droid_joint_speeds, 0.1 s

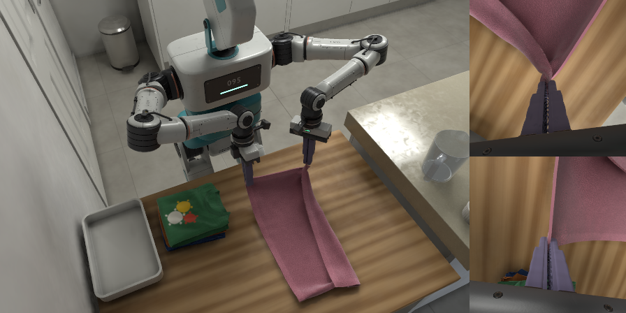R joints 112 22 -107 125 -92 75 15, 369 -53 908, 25 -1 -97, 97 -5 25, 3. L joints 106 50 -103 130 -91 80 25, 381 175 907, 16 -2 -99, -80 -58 -12, 3. Torso joints 317. Base. Camera 1021 -394 1952, -57 26 -78, 43 90 -2

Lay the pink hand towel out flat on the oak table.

[-0.18, -0.13, -0.09, 0.14, -0.11, -0.07, 0.29, 1.00, -0.19, 0.05, -0.09, 0.21, -0.11, -0.07, 0.31, 1.00, 0.000, 0.000, 0.000, 0.00]
